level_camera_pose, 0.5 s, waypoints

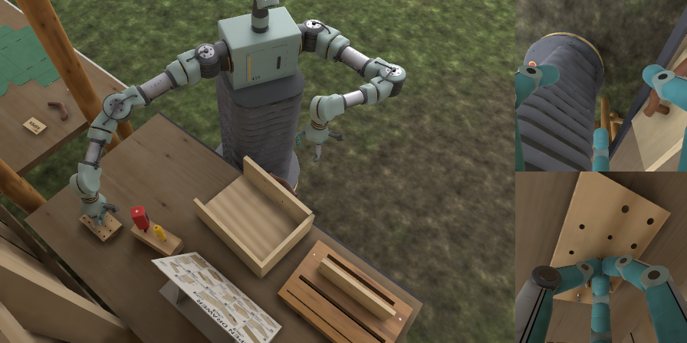R -592 1327 580, -12 98 -13, -68 -18 -71, 1, tips 0 -8 146, 8 4 146, -8 4 146. L 237 1177 823, -2 100 0, 14 0 -99, 90, tips 0 53 147, 46 -27 146, -46 -26 147. Base. Camera 2141, 2 86 52, 100 -2 0
R352832395488598487432482429001t500500500i500500500m500500500 L559794456498600500514500401090t500500500i500500500m500500500 B500500500

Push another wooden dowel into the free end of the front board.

R353823395471595489446474420000t500507497i490495494m510494494 L554792439496600504570506429090i500500501
